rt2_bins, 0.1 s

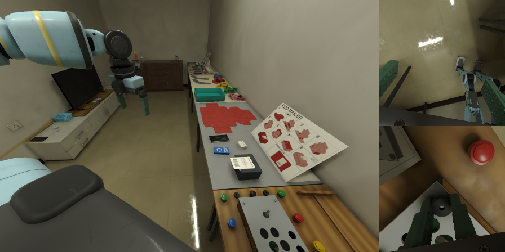R 254 -181 69, -1 0 -100, -2 100 0, 23. L 419 425 413, 0 0 -100, 0 -100 0, 110. Base. Camera 129 40 647, 72 37 -59, 45 -89 0

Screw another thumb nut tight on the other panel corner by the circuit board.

0 128 128 128 128 128 149 178 128 128 128 128 128 128 0 128 128 128
